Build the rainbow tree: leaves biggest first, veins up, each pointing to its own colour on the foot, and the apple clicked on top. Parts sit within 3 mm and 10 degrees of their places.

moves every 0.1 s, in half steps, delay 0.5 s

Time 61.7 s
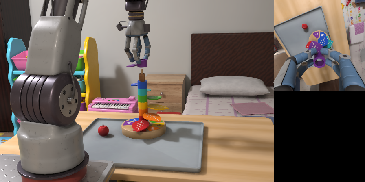C515 R496554573500600500551500586008t518486644i518511643m482523647r482476646e462461490

R500520500499502504500
R502526500499502504500
R502526498500502502500
R500526498
R500526500
R500528502
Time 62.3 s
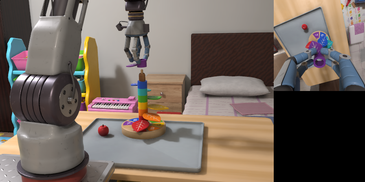C515 R496555573499600500552501585008t518486644i518511643m482523647r482476646e462461490

R500530500r500513496
R500530500t500496501i500504501m500490497r500509497
R500530500t500490502i500512503m500499499r500501499
R500520500t500486503i500517503m500505500r500496500
Rt500489502i500514502m500506500r500495500
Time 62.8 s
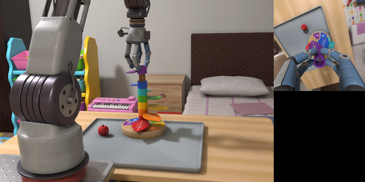C515 R496561573498600499553502585008t518486644i518511643m482523647r482476646e463462493

Rm500505500
R500500500m500502500
hold
R493494505t500498500i500503500m500502500r500498500
R481484510
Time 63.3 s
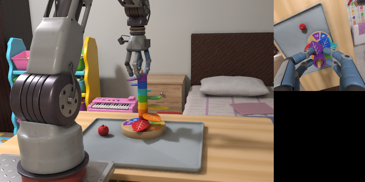C515 R496568573498600499553502585032t518475646i518523646m482526646r482474646e464464494

R460472522t500498500
R438464532
R418474531
R405500523
R411538506
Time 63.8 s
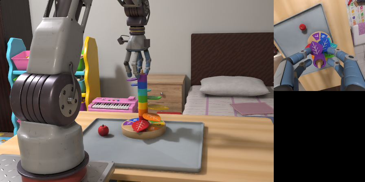C515 R495566574498600499553502585044t518470647i518530646m482531646r482470646e463463494

R427572488
R447592472500502500500
R460602465
R469604463
R473604462502500498500
